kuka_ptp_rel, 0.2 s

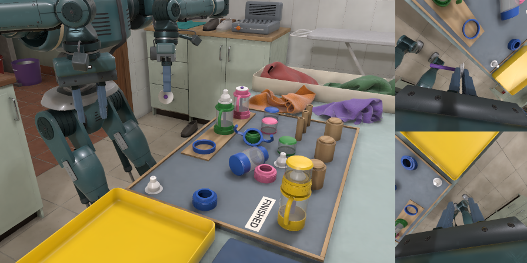R joints 121 79 -115 113 -82 93 -113, 382 -383 1016, 0 0 -100, -56 -83 0, 34. L joints 91 9 -89 104 -95 80 126, 374 -86 985, 10 -21 -97, 49 -84 24, 7. Torso joints 398. Base. Camera 891 -854 1291, -43 79 -43, 88 48 0

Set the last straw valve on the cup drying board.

R: PTP_REL {A1 0.02, A2 0.07, A3 0.05, A4 0.10, A5 0.00, A6 0.09, A7 0.05}
L: PTP_REL {A1 0.23, A2 0.08, A3 0.53, A4 -4.15, A5 0.61, A6 0.14, A7 -3.57}
L: GRIP(0.1)
